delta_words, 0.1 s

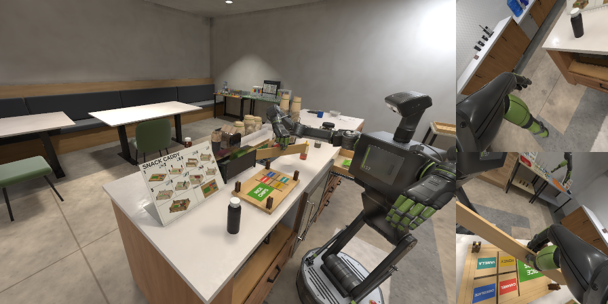R 333 436 1010, 4 100 -6, 33 -7 -94, 1, tips 15 39 125, 24 55 126, 6 55 126, -10 43 56, -22 41 51. L 530 385 420, 0 100 -1, 95 0 31, 96, tips 15 12 123, 21 -106 124, 4 -106 125, -13 -107 122, -28 -104 102. Base. Camera 888, 2 43 90, 100 -4 0

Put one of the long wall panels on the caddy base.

R right 4 down 21 near 34 tipnear 1 ccw 9 close 1t502517494i499492497m499493496r500499499l500500500 L right 0 tipaway 0t500500500 B500500500
